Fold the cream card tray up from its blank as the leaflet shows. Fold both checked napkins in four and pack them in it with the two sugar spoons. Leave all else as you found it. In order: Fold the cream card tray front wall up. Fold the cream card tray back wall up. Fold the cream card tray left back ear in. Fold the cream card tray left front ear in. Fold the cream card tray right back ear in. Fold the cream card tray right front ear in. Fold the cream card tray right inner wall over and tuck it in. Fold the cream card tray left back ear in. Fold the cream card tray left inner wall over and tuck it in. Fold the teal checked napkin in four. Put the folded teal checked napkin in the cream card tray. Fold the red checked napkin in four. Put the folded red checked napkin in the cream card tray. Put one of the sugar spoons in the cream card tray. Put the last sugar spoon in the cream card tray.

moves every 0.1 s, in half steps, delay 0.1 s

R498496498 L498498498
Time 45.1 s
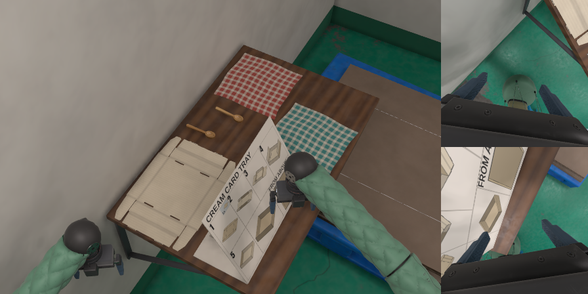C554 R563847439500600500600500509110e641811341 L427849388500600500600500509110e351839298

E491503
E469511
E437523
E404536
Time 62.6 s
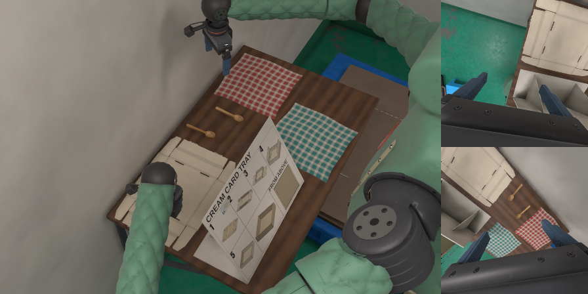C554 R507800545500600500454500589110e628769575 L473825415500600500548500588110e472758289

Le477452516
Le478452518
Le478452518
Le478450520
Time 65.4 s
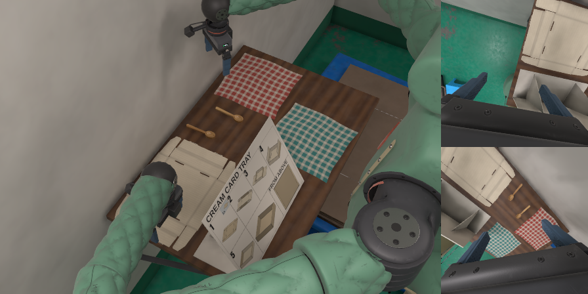C554 R507800545500600500454500589110e628739584 L473825415500600500548500588110e460721299

Re481458504
Re481456504
Re477458501
Re477454501
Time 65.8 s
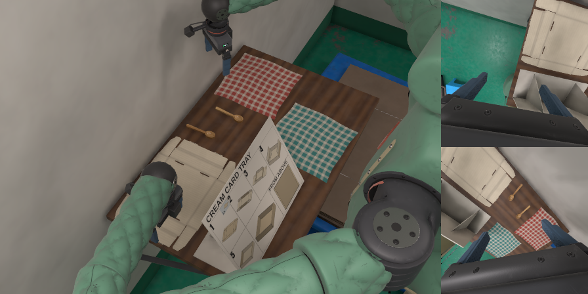C554 R507800545500600500454500589110e626729585 L473825415500600500548500588110e460721299

Re476454500
Re477462499
Re474458498 Le497502509
Re472456498
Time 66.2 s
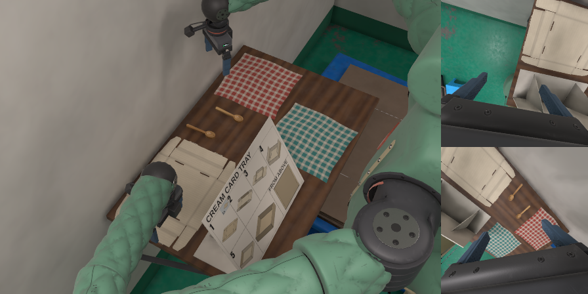C554 R507800545500600500454500589110e625719586 L473825415500600500548500588110e460721299

Re472454495 Le497504509
Re468456493
Re471456493 Le496504512
Re474470494
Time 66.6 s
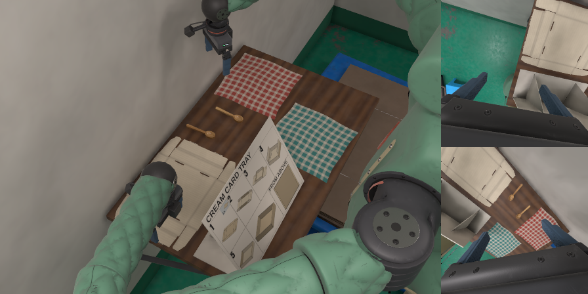C554 R507800545500600500454500589110e622709585 L474825415500600500548500588110e460722299

R502494499
hold
hold
hold
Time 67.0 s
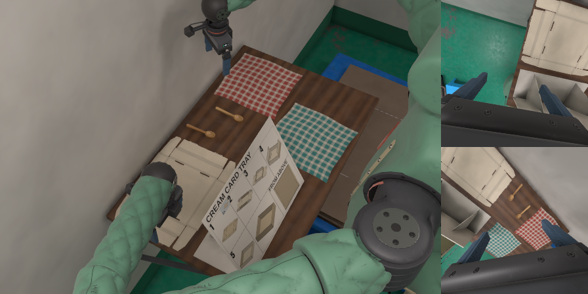C554 R507800545500600500454500589110e622706585 L473825415500600500548500588110e460721299

hold
R500506493500498500500 L501502502500506500500
R495514486498494501500 L500506507501514502500
R493518483498492504500 L499510513503520501500
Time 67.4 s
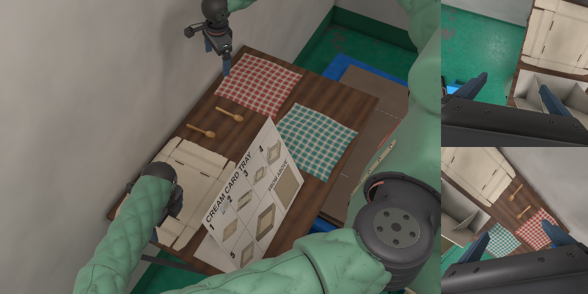C554 R506802544500600499453501588110e620707585 L473826416500600500552500585110e460722300

R492520481498492504500 L500510514503522501500
R494524477497492502500 L499512516503524501500
R492526474497490502500 L500512517503524501500
R490528475498490504500 L501514519503526501500e489504534
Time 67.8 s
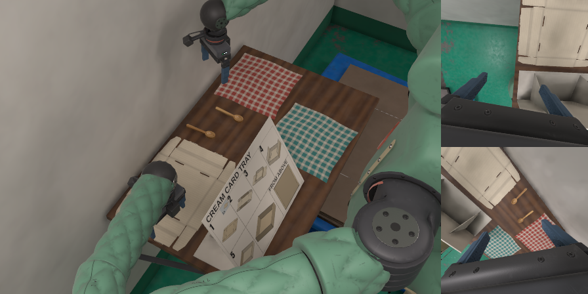C554 R504807540498600497447501585110e618710584 L473829420500600502566499575110e459723303

R489530474498490504500 L499514520503528501500
R491532472496488505500e465516492 L498514521504530502500
R490532471496488505500e465518492 L499516523504532502500
R487532470496488505500 L500516524504534502500
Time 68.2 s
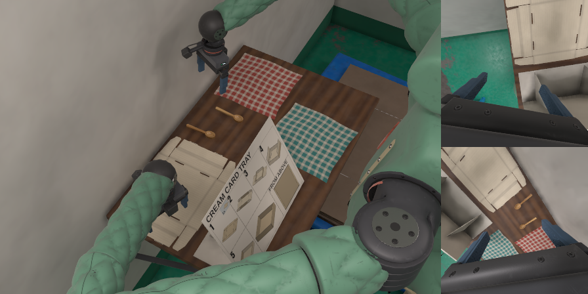C554 R501815534495600494440501580110e613713583 L472833425500600504581498559110e457724309

R487536470496488505500 L499518523503534501500
R488536469496486505500 L500518524503534501500
R488536469496486505500 L500518524504534502500e491506540
R488536469495488503500 L500518524504534502500
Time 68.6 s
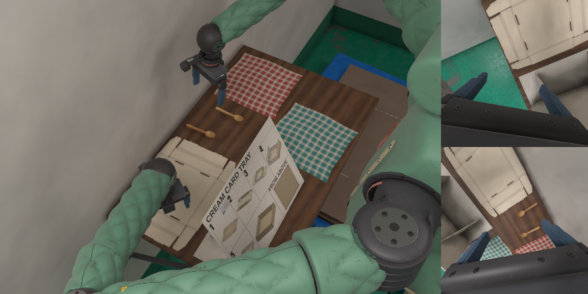C554 R498823528493599491432502574110e609718582 L472837430501600506593497537110e456725314

R487536470496488505500 L500518524504534502500
R487538467496486505500 L500518524503536501500
R487536467496486505500 L500516524504534499500
R488536469496488505500e464528486 L500516524506534501500
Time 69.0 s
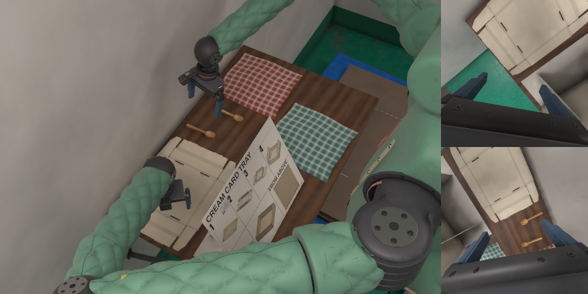C554 R495832522491599487426502567110e604724580 L471841436502600508599497512110e455727320

R487534470496488505500e460528484 L499518523504534502500
R487534470496488505500e463528485 L499516523504534502500
R490534471496488505500 L500516522503532501500
R489530474498488504500 L500514522503530501500
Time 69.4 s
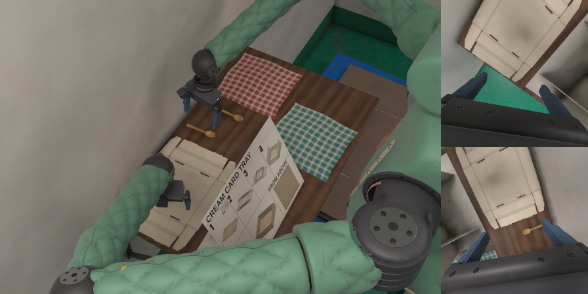C554 R492839516489598483420501560110e599728578 L471845441504599510599498487110e454728326

R491530472497488502500 L499516520503528501500e496510537
R492528474497490502500 L501514519504526502500e497508534
R490528475496490505500 L500512517504526502500e498510536
R492524478498492504500 L501510516503524501500
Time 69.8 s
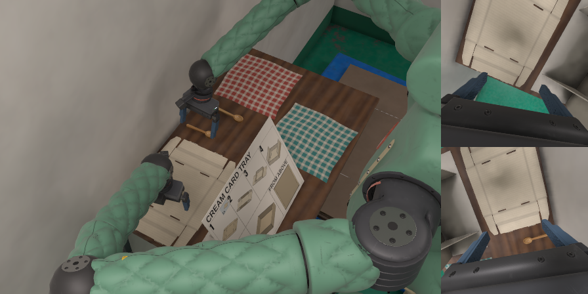C554 R489846511488597480415501553110e595733576 L470849445505599512594499467110e453729331

R494522480498492504500 L500510514503522501500
R495518482498492504500 L501510512503520501500
R496516483498494501500 L502508511501516502500
R498508489498496501500 L502502506501510502500
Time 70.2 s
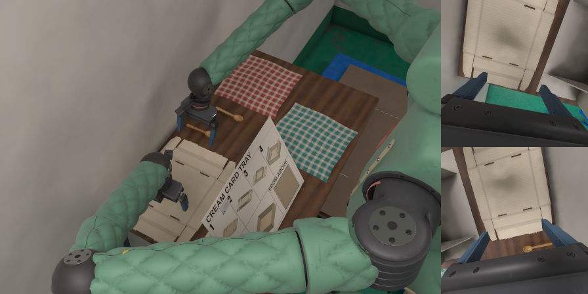C554 R488851507488597478413500548110e592737574 L470852449507599512588500453110e453730335

hold
hold
hold
hold
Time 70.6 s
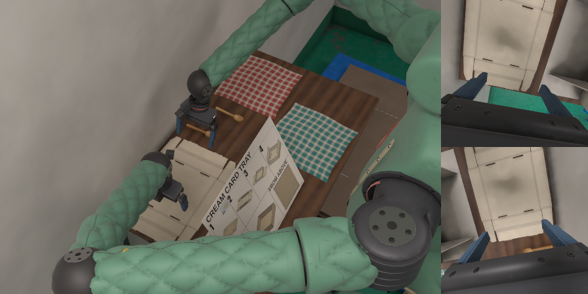C554 R488851507487596477412500548110e592737574 L470852449507599512588500452110e453730335

hold
R500498500 L503496498
hold
hold
hold
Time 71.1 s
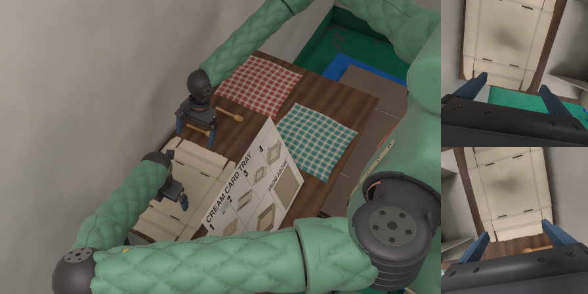C554 R487852507487596477412500548110e592737574 L470852449507599512588500452110e453730335

R500508493500500500470 L509508503498500501500
R495520486 L517520507
R492528481 L521528510497500502500
R491530480e462526477 L522532511495500503500
